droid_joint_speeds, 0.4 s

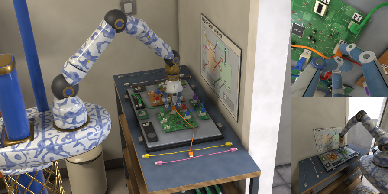R joints -12 41 -2 97 0 43 -74, 536 84 65, -2 -3 -100, 8 100 -3, 14, tips 0 17 126, 15 -1 148, -13 1 148. Torso joints 591. Base. Camera 109 -1516 1053, 16 86 -49, 97 -22 -6

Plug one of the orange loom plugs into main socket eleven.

[0.03, 0.03, 0.04, -0.01, -0.03, -0.01, -0.11, 1.00, 0.000, 0.000, 0.000, 0.000, 0.000, 0.000, 0.000, 0.000, 0.000, 0.000, 0.000, 0.000, 0.000]
